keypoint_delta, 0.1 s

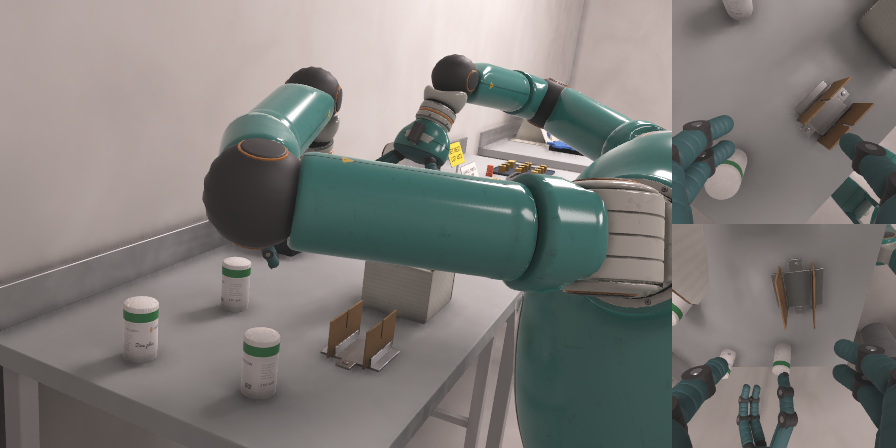R 113 273 1058, -35 87 -35, 82 11 -56, 88, tips 0 -56 146, 12 49 147, -12 49 147. L -12 318 956, 4 96 29, 96 -11 24, 88, tips 0 56 146, 12 -49 147, -12 -49 147. Base. Camera 1355, 3 28 96, 100 -9 0

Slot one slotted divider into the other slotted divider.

R484546459553530526533518555t500508500i500489500m500489500 L515541500507495486533488557t500493500i500511500m500511500 B500500500
